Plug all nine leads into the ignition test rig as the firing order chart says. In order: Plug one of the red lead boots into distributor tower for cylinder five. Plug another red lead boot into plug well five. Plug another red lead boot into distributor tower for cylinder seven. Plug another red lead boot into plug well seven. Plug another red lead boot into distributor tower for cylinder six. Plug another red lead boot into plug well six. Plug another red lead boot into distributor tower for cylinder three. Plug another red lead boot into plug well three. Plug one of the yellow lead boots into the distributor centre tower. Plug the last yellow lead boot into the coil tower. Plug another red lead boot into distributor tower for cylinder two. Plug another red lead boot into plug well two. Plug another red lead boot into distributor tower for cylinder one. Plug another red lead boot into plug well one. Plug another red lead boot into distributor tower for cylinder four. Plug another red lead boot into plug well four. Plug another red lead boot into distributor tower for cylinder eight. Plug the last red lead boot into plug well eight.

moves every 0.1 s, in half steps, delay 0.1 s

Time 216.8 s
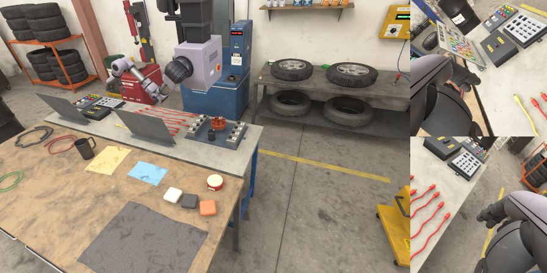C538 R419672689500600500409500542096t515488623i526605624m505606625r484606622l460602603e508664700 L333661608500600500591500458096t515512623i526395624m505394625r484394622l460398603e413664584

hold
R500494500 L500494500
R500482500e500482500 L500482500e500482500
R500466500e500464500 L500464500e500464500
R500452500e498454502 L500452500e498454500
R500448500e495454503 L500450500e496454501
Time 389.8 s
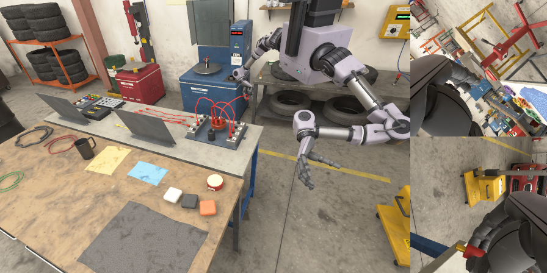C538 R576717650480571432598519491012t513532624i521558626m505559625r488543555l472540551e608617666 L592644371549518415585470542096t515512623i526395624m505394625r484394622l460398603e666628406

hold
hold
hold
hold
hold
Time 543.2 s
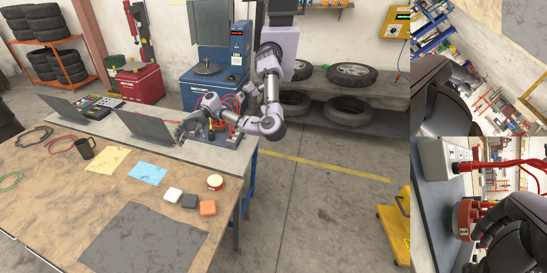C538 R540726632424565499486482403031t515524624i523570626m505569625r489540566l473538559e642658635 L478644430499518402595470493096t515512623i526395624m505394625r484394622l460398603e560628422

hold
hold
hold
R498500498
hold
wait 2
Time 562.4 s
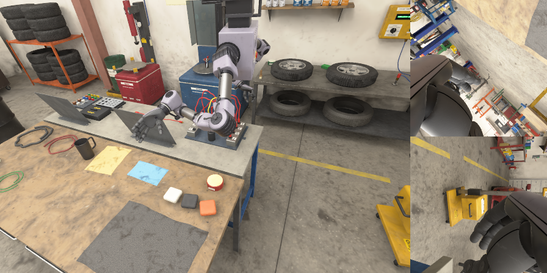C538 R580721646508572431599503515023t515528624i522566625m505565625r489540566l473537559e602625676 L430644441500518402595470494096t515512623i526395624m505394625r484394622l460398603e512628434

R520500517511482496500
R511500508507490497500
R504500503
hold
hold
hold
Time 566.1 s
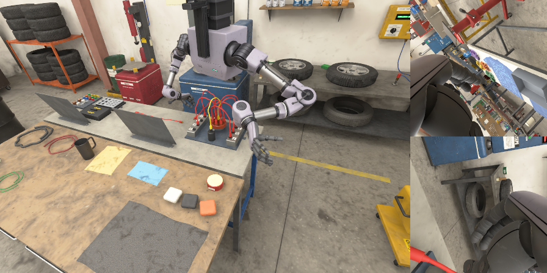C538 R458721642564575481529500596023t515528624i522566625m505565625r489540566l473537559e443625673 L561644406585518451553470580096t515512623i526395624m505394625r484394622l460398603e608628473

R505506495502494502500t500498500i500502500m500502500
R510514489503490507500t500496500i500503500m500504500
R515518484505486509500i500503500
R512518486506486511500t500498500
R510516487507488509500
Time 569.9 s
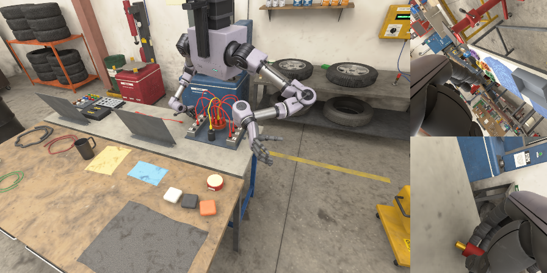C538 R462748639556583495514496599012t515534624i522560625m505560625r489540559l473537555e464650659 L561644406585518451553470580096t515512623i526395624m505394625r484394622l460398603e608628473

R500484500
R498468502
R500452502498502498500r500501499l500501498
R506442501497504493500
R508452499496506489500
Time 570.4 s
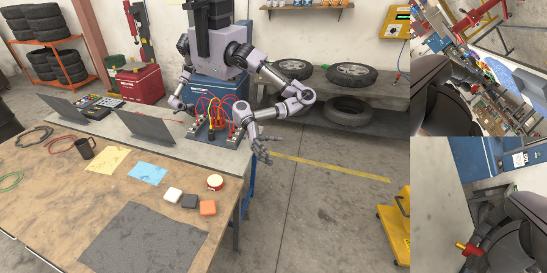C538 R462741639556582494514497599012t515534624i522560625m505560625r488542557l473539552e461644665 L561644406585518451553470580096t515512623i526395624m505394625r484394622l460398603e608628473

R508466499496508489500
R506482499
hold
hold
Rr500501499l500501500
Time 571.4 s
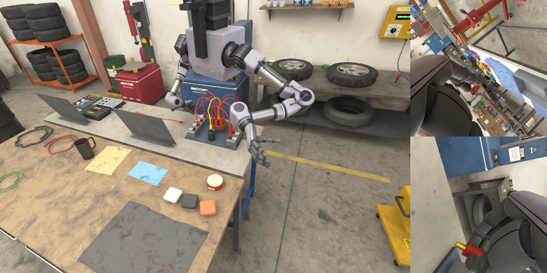C538 R457734633560579490518498598012t515534624i522560625m505560625r488543555l472540551e452640662 L554644401585518450553470579096t515512623i526395624m505394625r484394622l460398603e601628468

B544495499
R500500500500500498500 B532496500
B514498500
hold
hold
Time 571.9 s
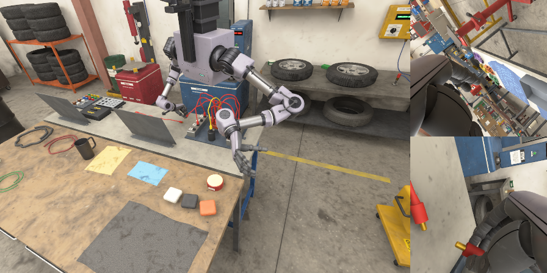C538 R446734624561579490518498598012t514534624i522560625m505561625r488543555l472540551e441641653 L543644392585518451553470579096t515512623i526395624m505394625r484394622l460398603e590628459

hold
hold
hold
hold
hold
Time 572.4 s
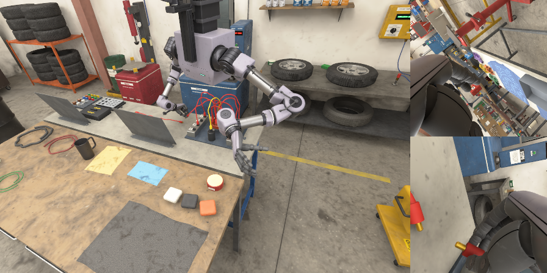C538 R446734625561579490518498598012t514534624i522560625m505561625r488543555l472540551e442640653 L543644392585518450553470579096t515512623i526395624m505394625r484394622l460398603e590628460

hold
hold
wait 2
R509498497497504493500
R519496495494510485500
R527496494491516478500
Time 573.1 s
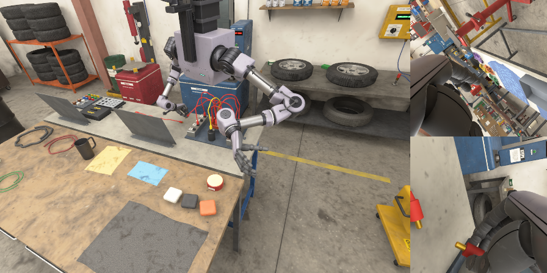C538 R448734624564575487521499598012t514534624i522560625m505561625r488543555l472540551e442640653 L543644392585518450553470579096t515512623i526395624m505394625r484394622l460398603e590628459

R531494493490520474500
R536492491488520472500
R536488491486522472500
R535486493486524472500
R533486497486524474500
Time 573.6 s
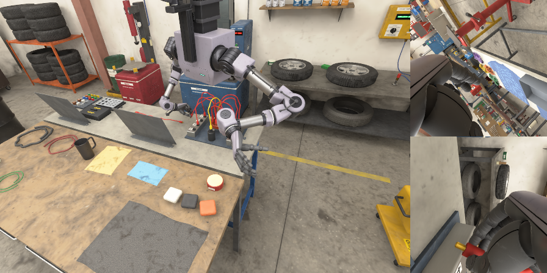C538 R457731621576556466540502592012t514534624i522559625m505561625r488543555l472540551e443641653 L543644392585518450553470579096t515512623i526395624m505394625r484394622l460398603e590628459

R533484499486524474500
R530482501486524476500
R528482502486526476500
R526484504485526478500t506531486m500484492
R522484503485526478500
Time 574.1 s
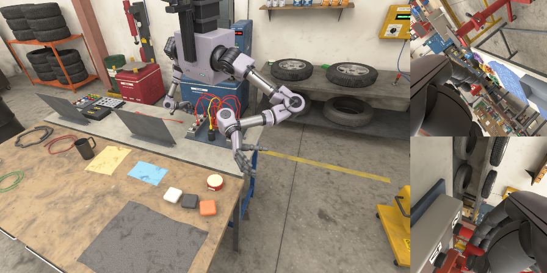C538 R465725620575533443560503580012t514534624i522559625m505561625r488543555l472540551e446640654 L543644392585518450553470579096t515512623i526395624m505394625r484394622l460398603e590628459

R522484499485526478500
R534496479488518484500
R547508459493510491500
R548514453
R534514465
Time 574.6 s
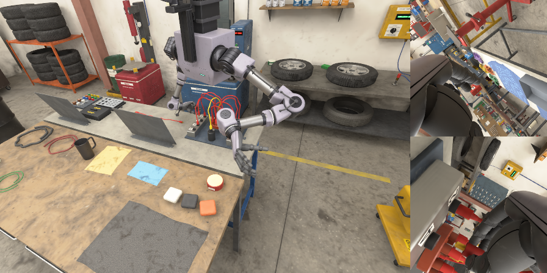C538 R474724613569518430571501571011t515534624i522560625m505560625r488543555l472540551e454644650 L543644392585518450553470579096t515512623i526395624m505394625r484394622l460398603e590628459

R517510482
R505504495
hold
hold
hold
hold
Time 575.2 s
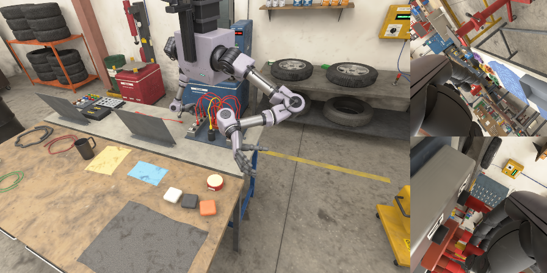C538 R476726611570518431571501571011t515533624i522560625m505560625r488543555l472540551e456646649 L543644392585518450553470579096t515512623i526395624m505394625r484394622l460398603e590628459

hold
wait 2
R500506502502500500500
R500512502506500503500
R500516502
R500516500
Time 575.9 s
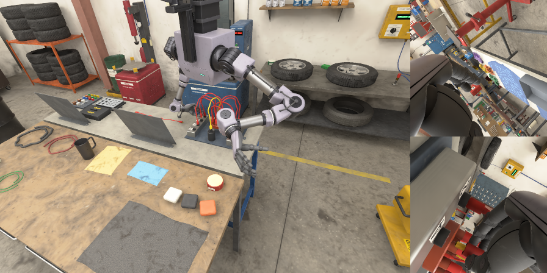C538 R476727612569521431570500571011t515533624i522560625m505560625r488543555l472540551e456646648 L543644392585518450553470579096t515512623i526395624m505394625r484394622l460398603e590628459

R500516500
R500516498
R500510500
hold
hold
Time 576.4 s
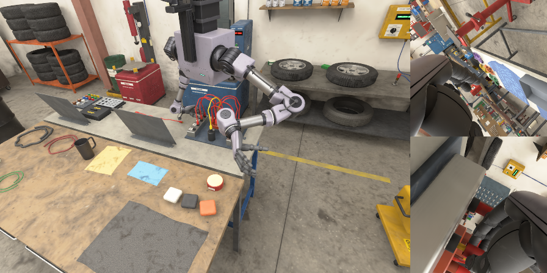C538 R476731612569521431570500571011t515533624i522559625m505560625r488543555l472540551e456649646 L543644392585518450553470579096t515512623i526395624m505394625r484394622l460398603e590628459

hold
R500506498
R498510498
R497512495
R497512495
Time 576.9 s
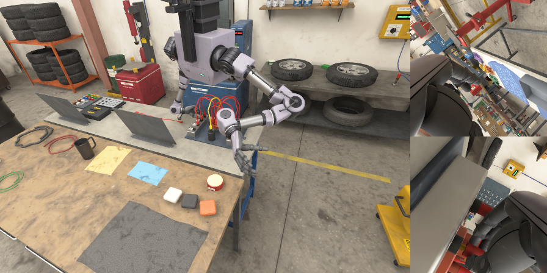C538 R476732611569521431570500571011t515533624i522560625m505560625r488543555l472540551e455650645 L543644392585518450553470579096t515512623i526395624m505394625r484394622l460398603e590628459

R495514493
R495514493
R493514491
R493512491
R493510491
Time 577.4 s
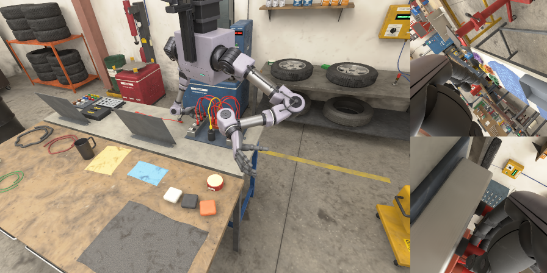C538 R476734611570520431570499571011t514534624i522560626m505560625r488543555l472540551e455651644 L543644392585518450553470579096t515512623i526395624m505394625r484394622l460398603e590628460

hold
R499502496t505531486
R502496500
R504494501
hold
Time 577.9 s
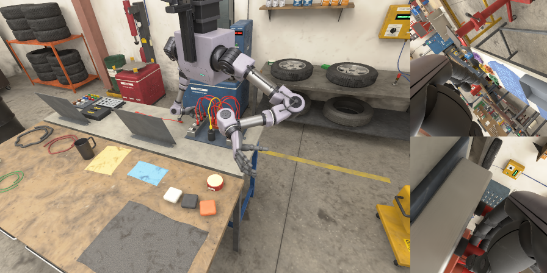C538 R476733611569521431570500571011t515534624i522560625m505560625r488543555l472540551e455650645 L543644392585518450553470579096t515512623i526395624m505394625r484394622l460398603e590628459

hold
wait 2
R500500500
hold
hold
Rt503531486i499483493m500485493
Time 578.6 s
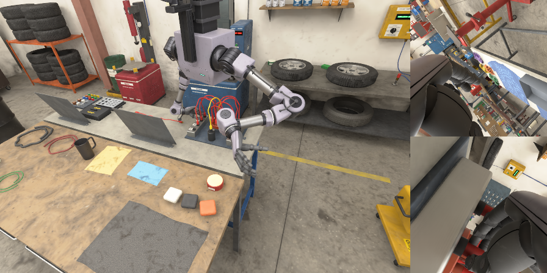C538 R476733611569521431570500571012t515533624i522560625m505560625r488543555l472540551e455650645 L543644392585518450553470579096t515512623i526395624m505394625r484394622l460398603e590628459

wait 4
Rt501523491i499488495m500489495
Rt500507498i500496499m500497499
Rt500499500i500501500m500501500
hold
Ri500501500m500501500
Rt500500499
Rt500497500i500503500m500503500
Rt500493500i501507500m500507500r500499503l500499503
Rt500493500i501508500m500507500r500499505l500499504
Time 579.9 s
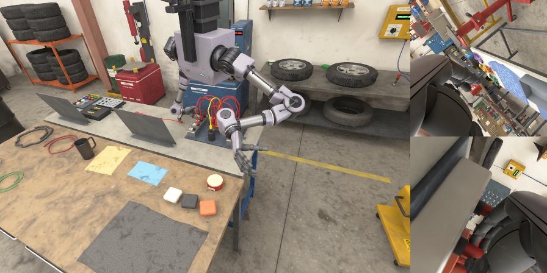C538 R476733611569521431570500571019t515529624i522564626m505564625r488543556l472540551e455650645 L543644392585518450553470579096t515512623i526395624m505394625r484394622l460398603e590628459

Rt500496500i500505500m500504500r500499505l500499505
Rr500499505l500499504
Rr500499505l500499504
R497498504r500499504
R488488514
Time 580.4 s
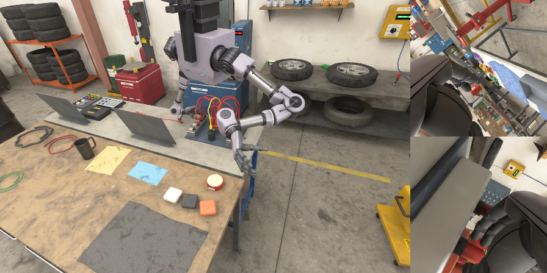C538 R476733611569521431570500571031t515524624i523570626m505569625r489541564l473538558e455650645 L543644392585518450553470579096t515512623i526395624m505394625r484394622l460398603e590628459

R471480528r500499501
R453478543502502500500
R439482543504506499500
R436488523513516496500
R436494494519524495500
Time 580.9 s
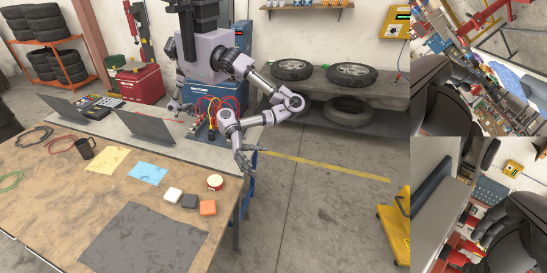C538 R465729620567522430573498569031t515524624i523570626m505569625r489540566l473538559e447646649 L543644392585518450553470579096t515512623i526395624m505394625r484394622l460398603e590628459

R438496480523526493500
R440498481524528491500
R438500480524528491500
R441500477522528491500
R441500473522528491500
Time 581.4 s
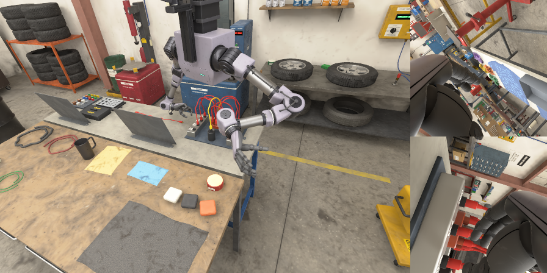C538 R449728615551534421586480547031t515524624i523570626m505569625r489540566l473538559e441648647 L543644392585518450553470579096t515512623i526395624m505394625r484394622l460398603e590628459

R443502473522528491500
R441504473524528491500
R443504473522528491500
R445504473522528491500
R449504476519526493500
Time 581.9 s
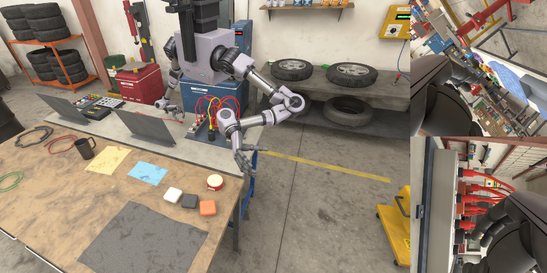C538 R433730608534547419592465519031t515524624i523570626m505569625r489540566l473538559e436650644 L543644392585518450553470579096t515512623i526395624m505394625r484394622l460398603e590628459

R459504480515520494500
R472504486511514496500
R485502492
hold
R500500500500502500500
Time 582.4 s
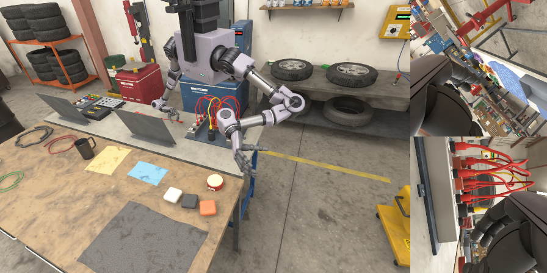C538 R424731604526554420592460503031t515524624i523570626m505569625r489540566l473538559e434650643 L543644392585518450553470579096t515512623i526395624m505394625r484394622l460398603e590628459

hold
hold
hold
B494500499
B485501497
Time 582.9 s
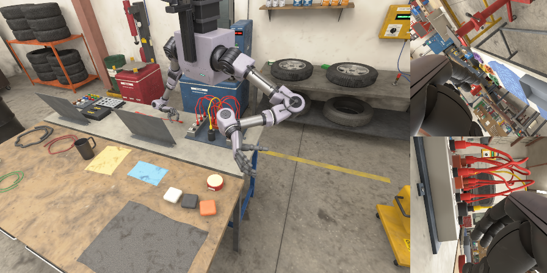C538 R424731604525554420592460502031t515524624i523570626m505569625r489540566l473538559e435650643 L543644392585518450553470579096t515512623i526395624m505394625r484394622l460398603e591628460

B475502494
B466503491
B458504489
B449504488
B442505486
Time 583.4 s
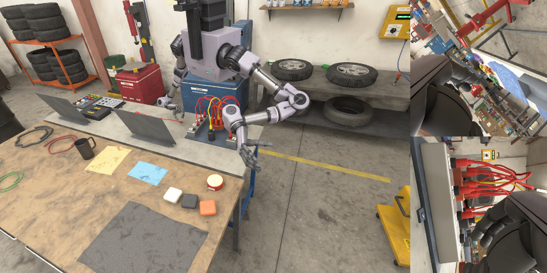C538 R438731616523554419592460500031t515524624i523570626m505569625r489540566l473538559e452650657 L551644401584518448555470578096t515512623i526395624m505394625r484394622l460398603e602628469

B436505485
B432506484
B429506483
B430506483
B429506483
